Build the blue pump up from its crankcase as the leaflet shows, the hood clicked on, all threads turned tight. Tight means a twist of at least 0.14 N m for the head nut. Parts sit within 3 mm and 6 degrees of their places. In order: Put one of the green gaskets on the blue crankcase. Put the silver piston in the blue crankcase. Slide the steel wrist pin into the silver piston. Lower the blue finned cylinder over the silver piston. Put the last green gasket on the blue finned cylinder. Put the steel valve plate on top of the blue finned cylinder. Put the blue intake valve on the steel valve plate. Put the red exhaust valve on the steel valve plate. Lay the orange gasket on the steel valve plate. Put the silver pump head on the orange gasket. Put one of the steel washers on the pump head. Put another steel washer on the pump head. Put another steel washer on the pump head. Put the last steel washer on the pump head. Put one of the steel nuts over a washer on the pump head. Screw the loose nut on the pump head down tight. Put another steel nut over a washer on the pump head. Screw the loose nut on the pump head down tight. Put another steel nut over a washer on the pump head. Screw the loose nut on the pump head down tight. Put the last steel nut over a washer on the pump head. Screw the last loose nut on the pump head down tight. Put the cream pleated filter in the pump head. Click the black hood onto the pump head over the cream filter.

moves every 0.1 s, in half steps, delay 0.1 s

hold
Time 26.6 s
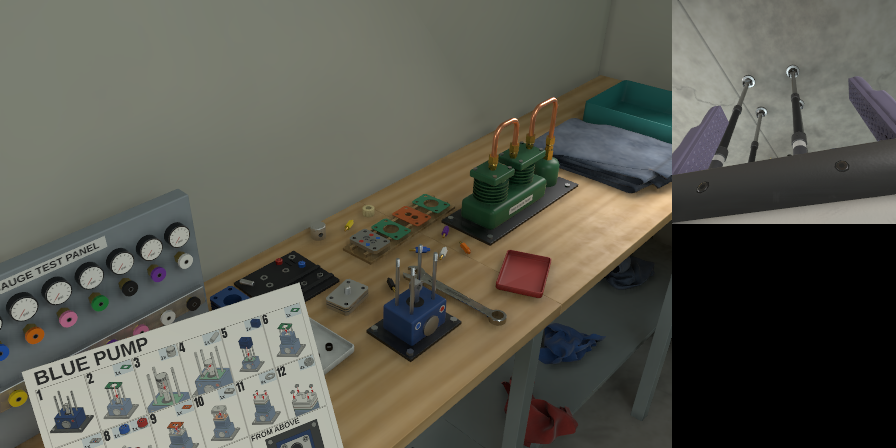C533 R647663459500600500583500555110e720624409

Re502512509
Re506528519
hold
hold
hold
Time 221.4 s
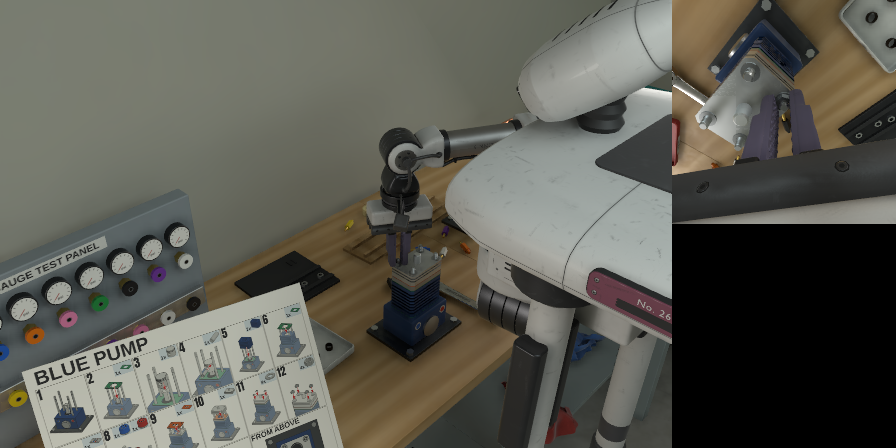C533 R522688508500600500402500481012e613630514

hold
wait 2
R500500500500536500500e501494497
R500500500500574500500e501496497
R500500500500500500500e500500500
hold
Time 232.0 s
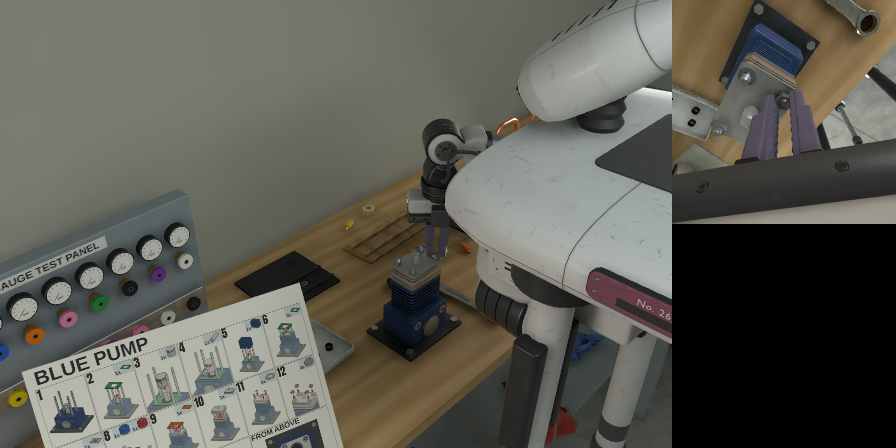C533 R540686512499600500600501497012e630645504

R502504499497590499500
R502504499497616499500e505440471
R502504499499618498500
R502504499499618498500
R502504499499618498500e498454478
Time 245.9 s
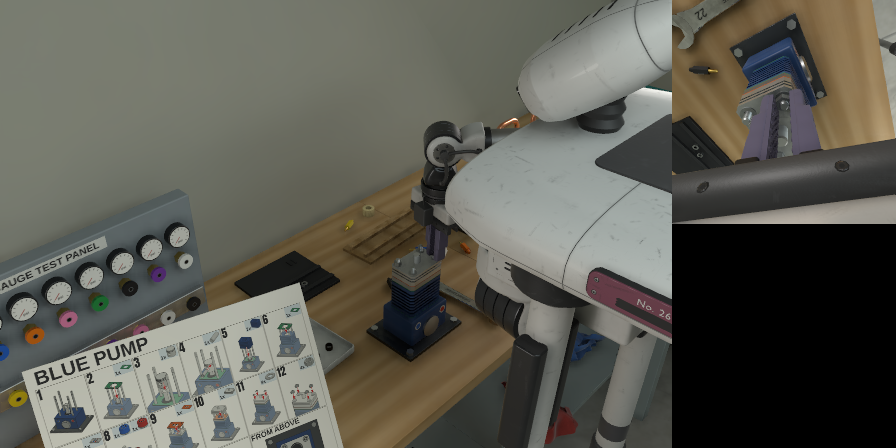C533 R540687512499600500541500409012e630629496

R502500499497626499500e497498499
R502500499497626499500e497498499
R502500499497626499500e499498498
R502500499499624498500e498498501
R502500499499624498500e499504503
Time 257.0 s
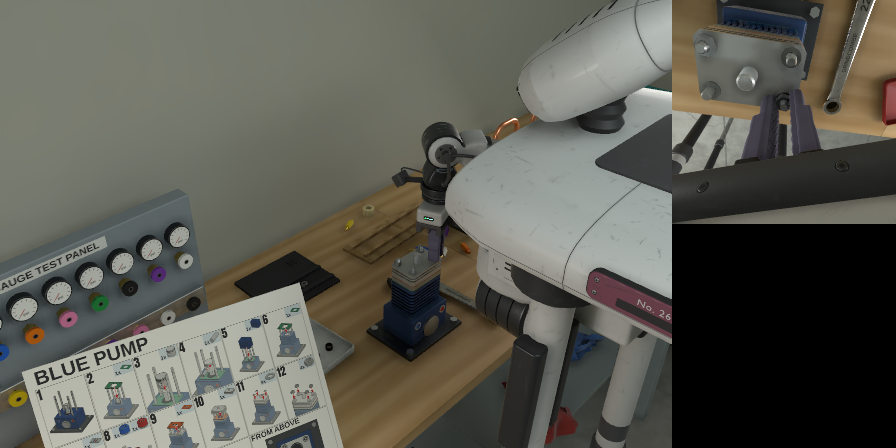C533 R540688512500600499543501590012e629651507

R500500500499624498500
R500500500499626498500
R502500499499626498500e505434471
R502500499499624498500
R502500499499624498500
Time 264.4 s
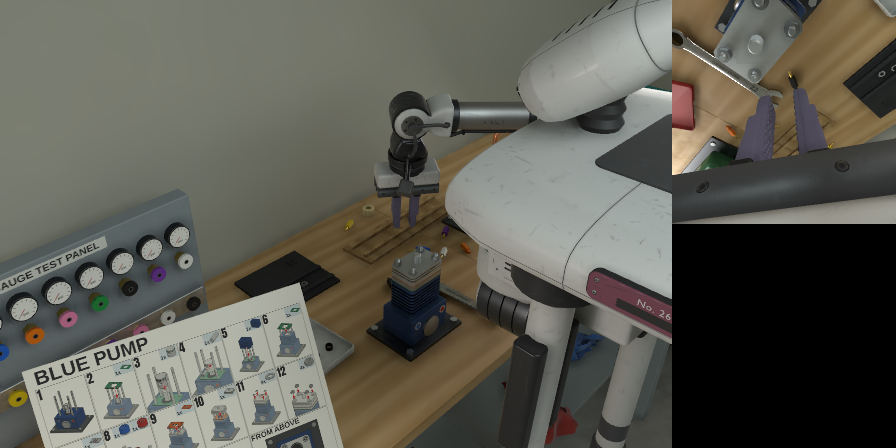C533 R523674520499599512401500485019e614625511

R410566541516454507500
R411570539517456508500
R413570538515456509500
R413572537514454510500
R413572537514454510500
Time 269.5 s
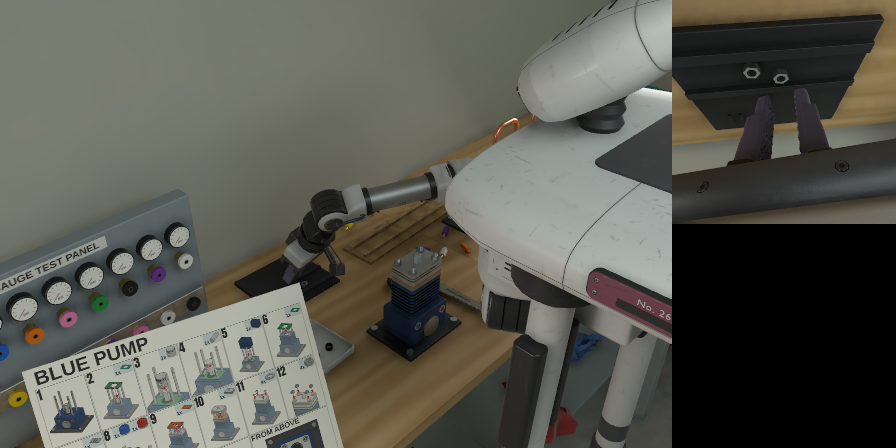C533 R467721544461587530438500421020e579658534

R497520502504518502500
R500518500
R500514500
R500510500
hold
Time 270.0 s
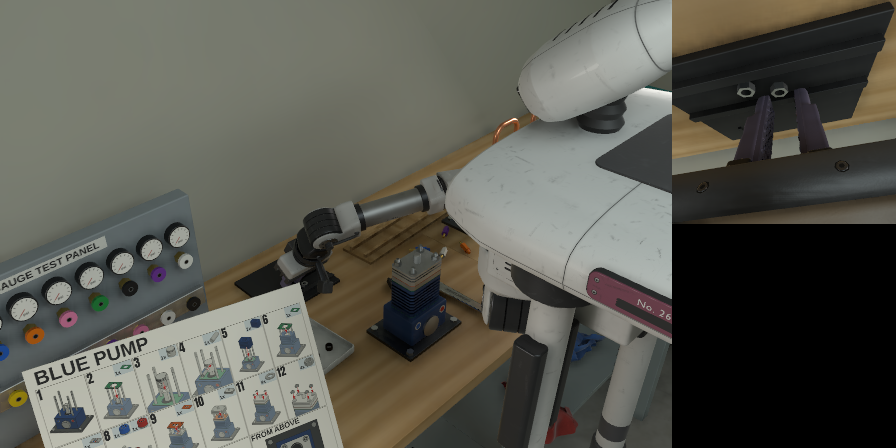C533 R466726544465585539426500433020e575662535

hold
hold
R499498498
R495498496
R493500493
R495500491
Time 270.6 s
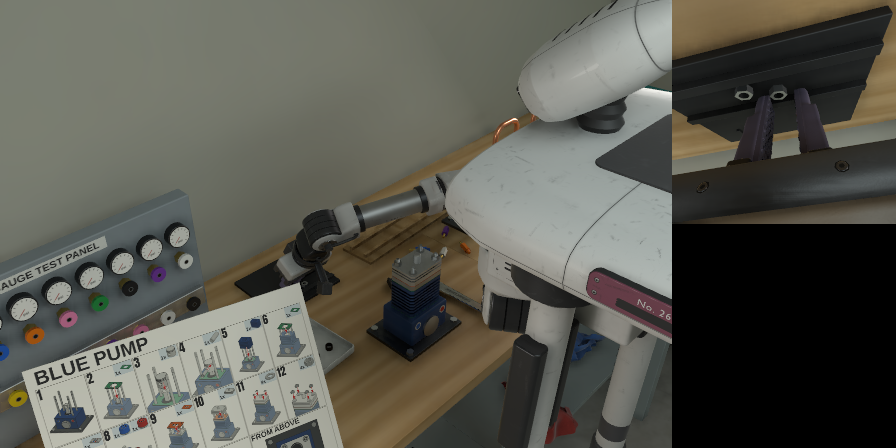C533 R465726544465585539426500432020e575663535

R495500491
R495500491
R495500491
R496500490
R497494495
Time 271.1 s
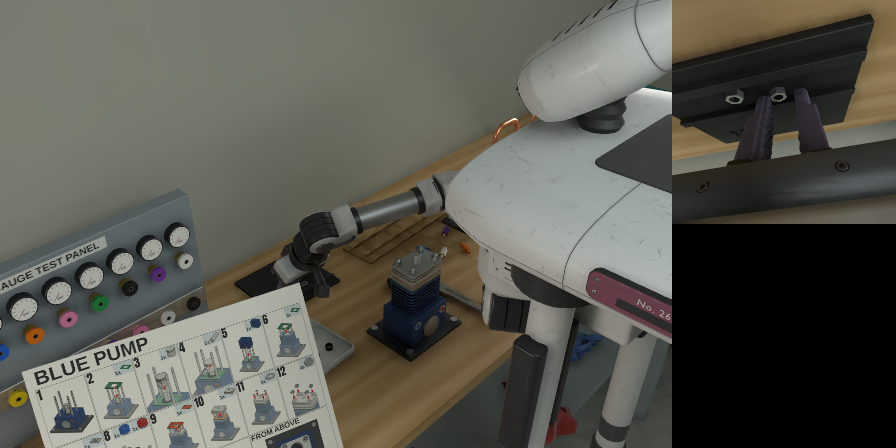C533 R464726542465585539426500433020e573663535

R500486500
R504482502494500494500
R506484501485500488500
R506488499477500479500
R505490497470500471500
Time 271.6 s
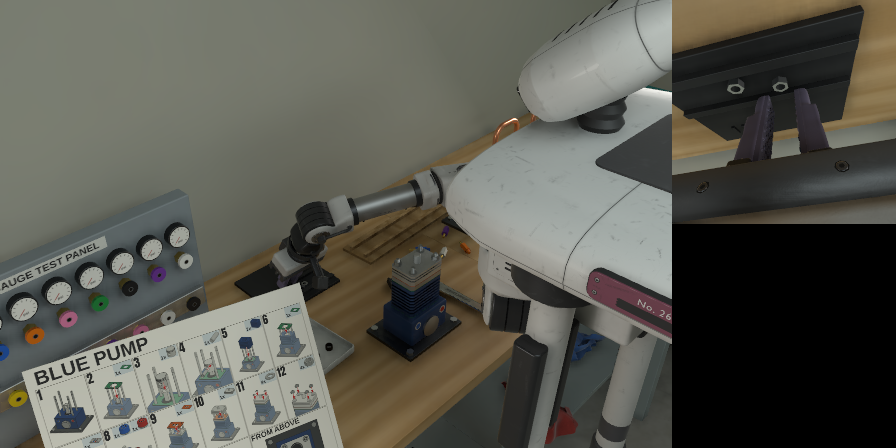C533 R465723541469589533426500432020e572660535

R507490496467500469500
R507490496467500469500
R509490495467500469500
R506488494469500472500
R505492497480500482500
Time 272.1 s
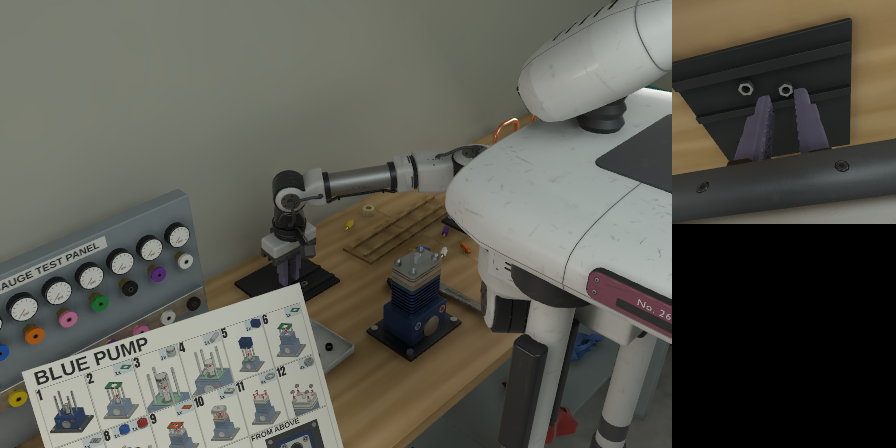C533 R466720540495600506426500432020e561656536

hold
hold
hold
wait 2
R497510502500502500500
R494518501
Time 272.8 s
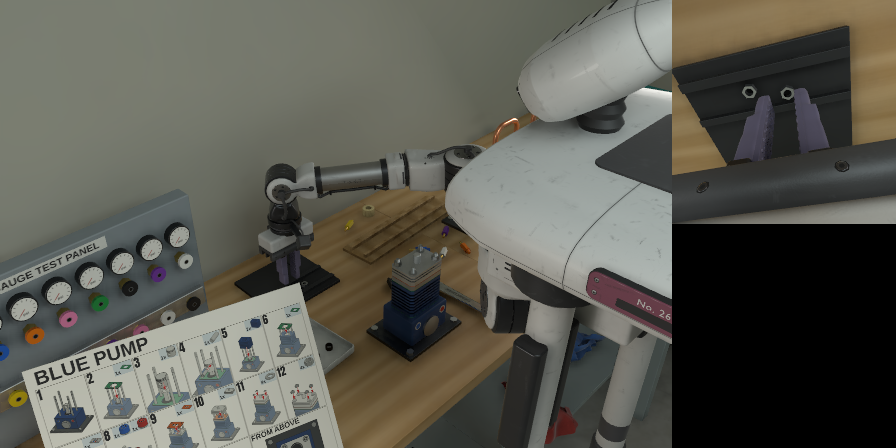C533 R467719540500600500426500432020e558656536

R494530501502502499500
R494534501502502499500
R496530500500502500500
R498522501
hold
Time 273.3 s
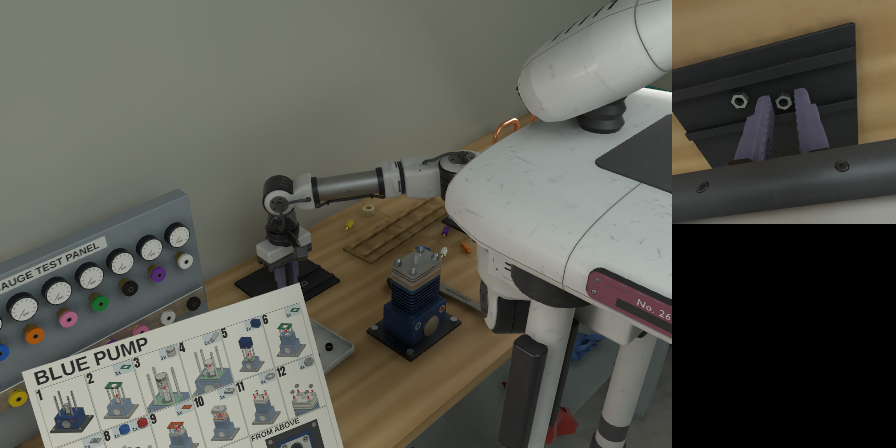C533 R465726540500600500425500434020e556659536

hold
hold
R500500500500500500489
hold
hold
hold
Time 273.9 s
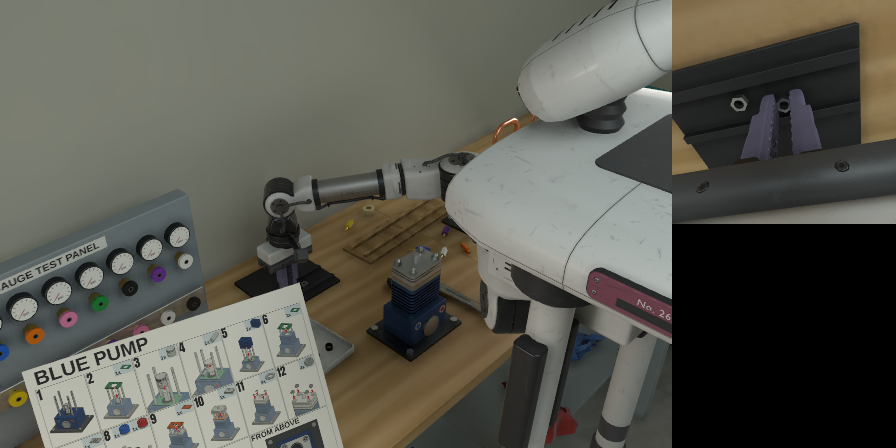C533 R465727540500600500425500434013e556660536

hold
R500500500500500500497
R500500500500500500497
R500500500500500500497
R500500500500500500497
R500500500500500500505
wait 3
R500488500
R502474499500496500500
R510458494500480500500
R522450486500460500500
R534448479500444500500
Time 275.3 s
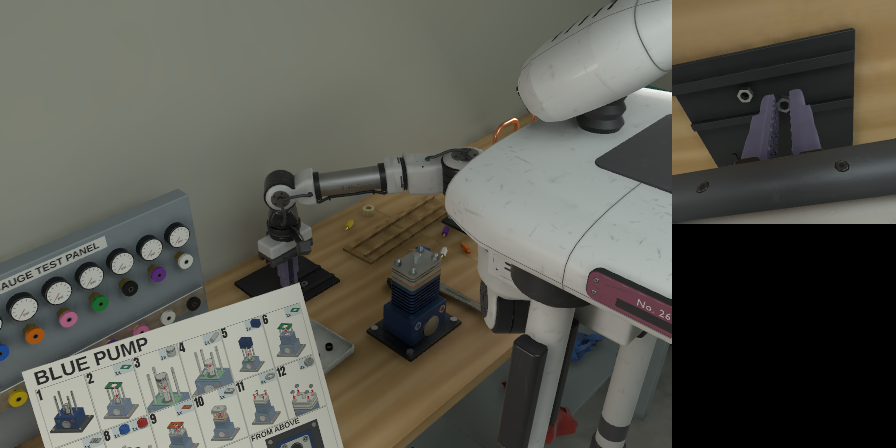C533 R467721539500600500431500427012e557658536

R543452474500434500500
R546456472499432498500e544486499
R546456472499432498500
R546456472499432498500
R546456472500430500500
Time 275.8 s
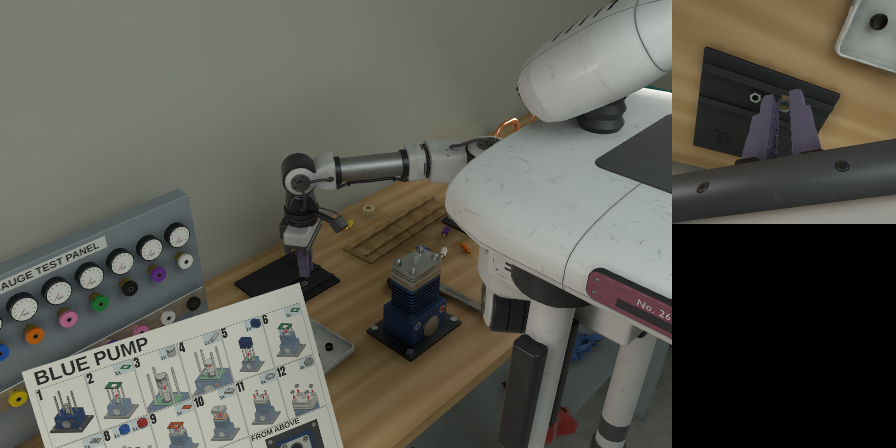C533 R477710533500600501482501402012e567652536

R548456471500430500500
R546456472498430501500
R546456472499430498500
R546458472499432498500
R545456470499432498500
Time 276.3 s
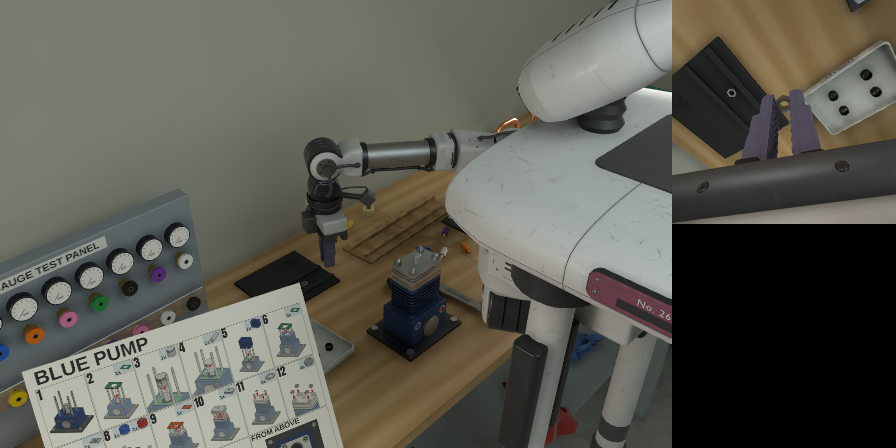C533 R489698525500600501542501409012e579648534

R546456472500432500500e537502491
R546456472500430500500e539500490
R546458472500430500500e543472483
R548458471499430498500e547466481
R549458470499432498500e546462476
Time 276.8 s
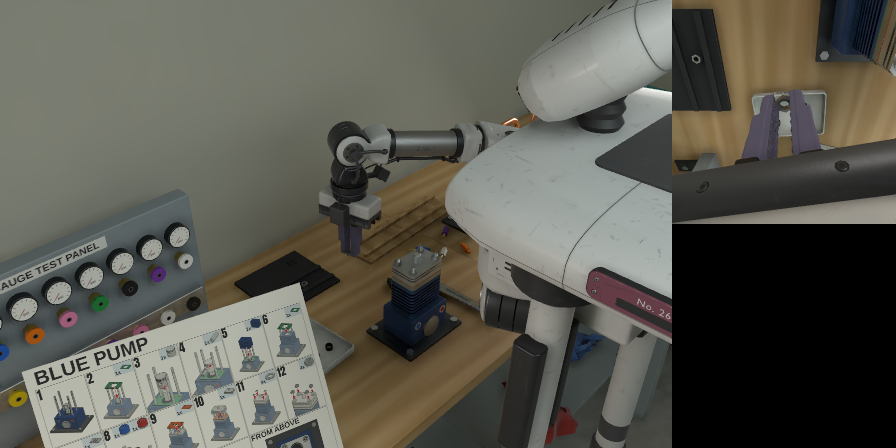C533 R501687518499600501586501449012e589645531

R549462470499432498500e546470476
R549464470500430500500e548464471
R550466467500430500500e548474471
R554470466499430498500e547490473
R556480465499432498500e552494470
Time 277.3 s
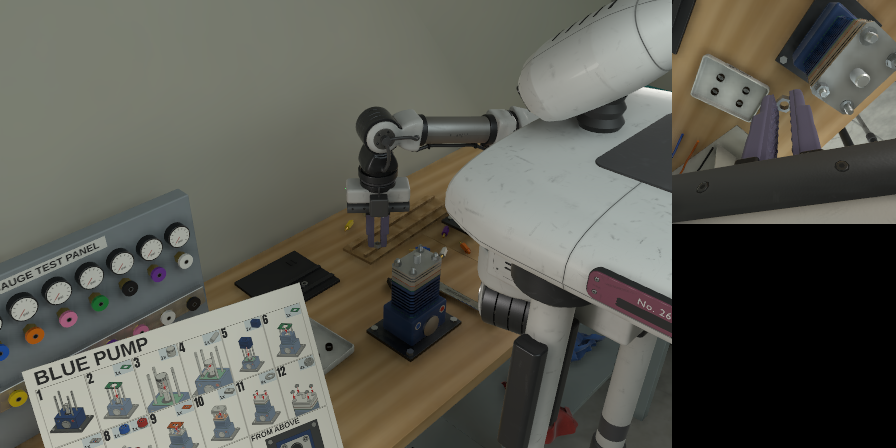C533 R514678510499600501600501507012e601637524

R556490465497432499500e554502469
R556506465499432498500e556500465
R549520470500434500500e547520473
R532530480500450500500
R514530489500470500500
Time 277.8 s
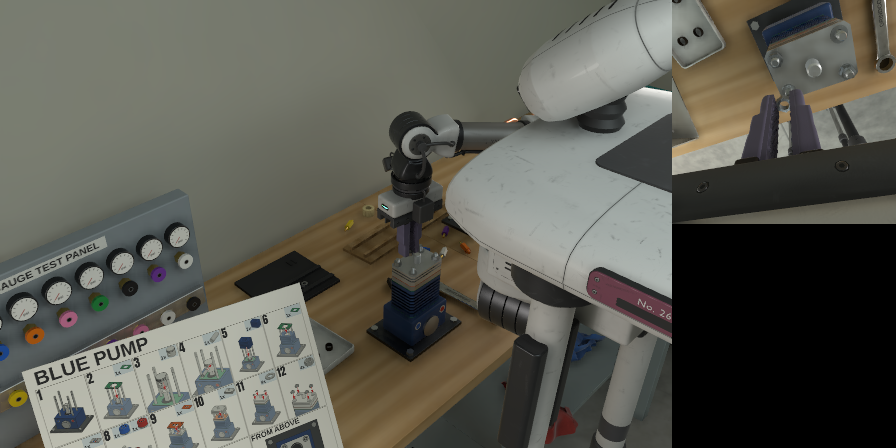C533 R527679502499600500579500561012e614638516

R505520497499486498500
hold
hold
hold
R498502501
R500506500
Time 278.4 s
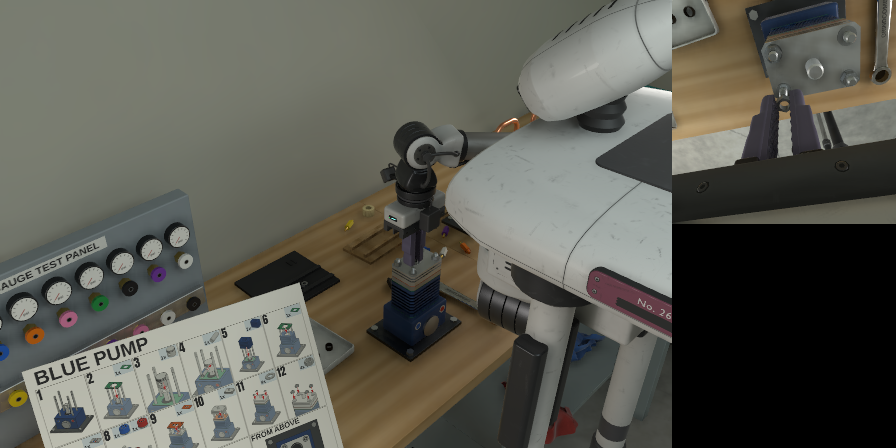C533 R528682501500600500573500568012e616643516

R499510498
R499510498
R500510500
R500510500
R500512500
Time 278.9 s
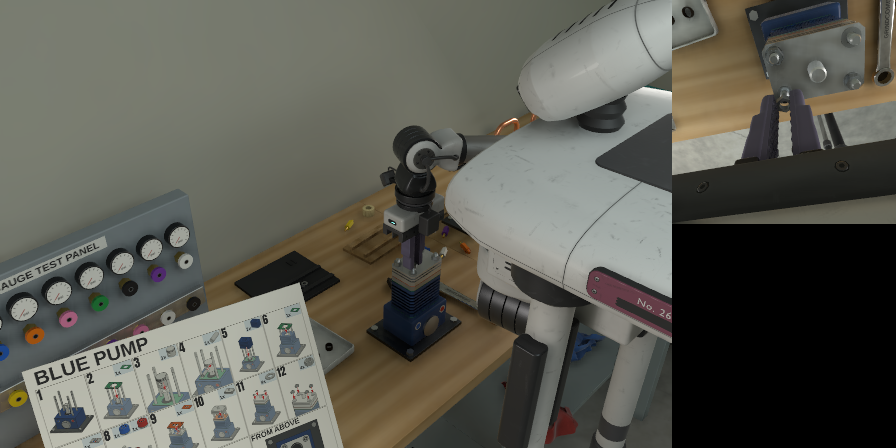C533 R528684501500600500573500568012e616644517

R500510500
R500508500
R500504500
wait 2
R500502500500500500510
R500502500500500500506
hold
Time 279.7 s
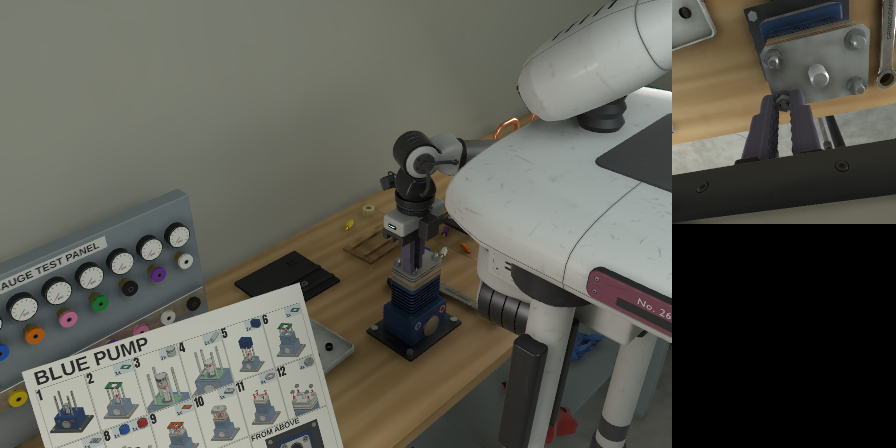C533 R528686501500600500573500568012e616645517

hold
hold
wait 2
R503498498
hold
R501500497
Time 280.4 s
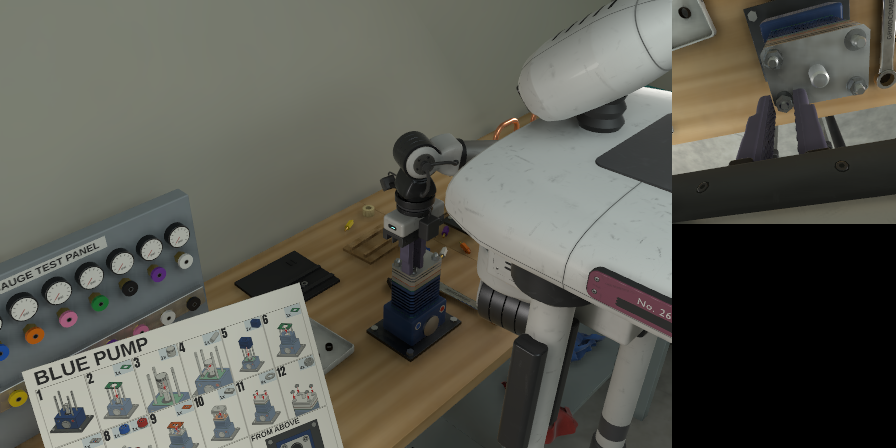C533 R528686501500600500573500568018e616645517

hold
R500500500500500500491
hold
hold
hold
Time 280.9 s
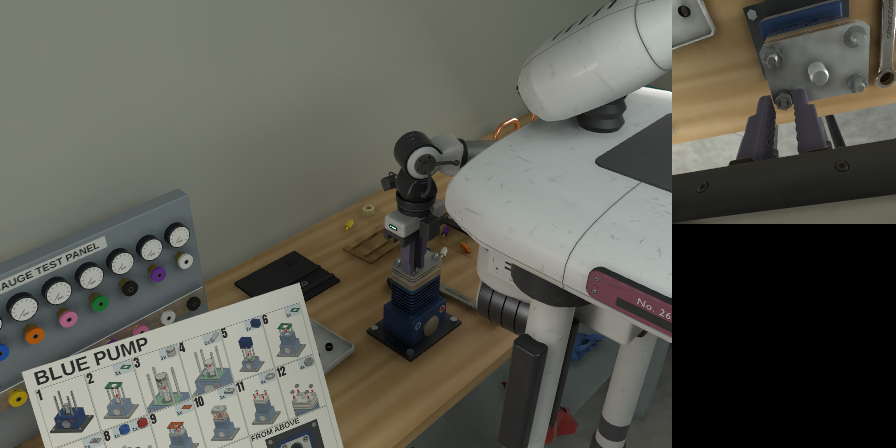C533 R529686501500600500573500568018e616645517

hold
hold
hold
R500500500500500500497
R500500500500500500497
R500500500500500500497
R500500500500500500497
R500500500500500500505
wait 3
R500500500500546500500
R500500500500592500500e510444475
R500500500500618500500
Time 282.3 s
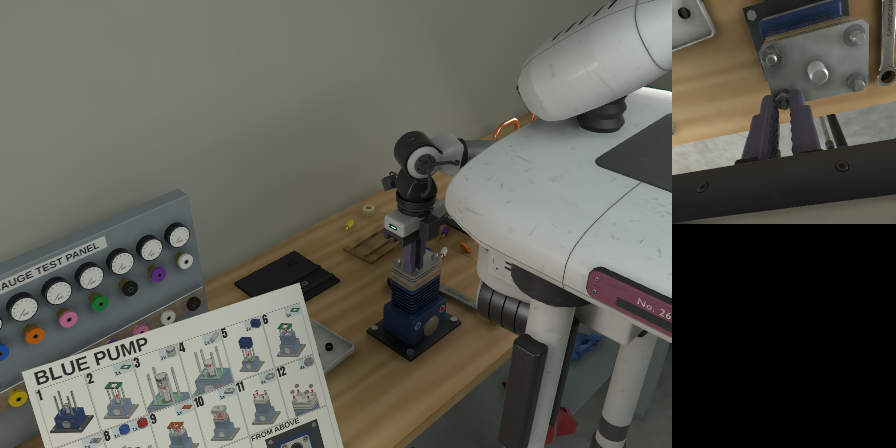C533 R529686501500600500579500561012e617644516

R500500500500620500500
R502502499500620500500
R503502501500620500500e504464479
R503502501499620498500e500486493
R503502501499620498500e500498500
